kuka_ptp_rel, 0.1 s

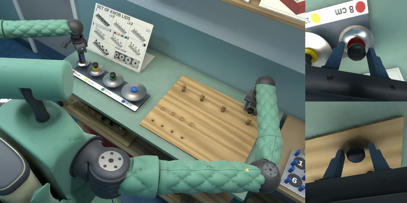R joints 78 56 -80 78 83 -88 22, 884 -522 27, -1 0 -100, -1 -100 0, 49. L joints 96 79 -99 123 89 -86 -162, 599 448 94, 0 0 -100, 43 90 0, 46. Torso joints 596. Base. Camera -149 -531 1124, 54 34 -77, 57 -82 4

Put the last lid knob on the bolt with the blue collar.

R: PTP_REL {A1 -0.04, A2 -0.01, A3 0.01, A4 -0.05, A5 -0.02, A6 0.04, A7 -0.04}
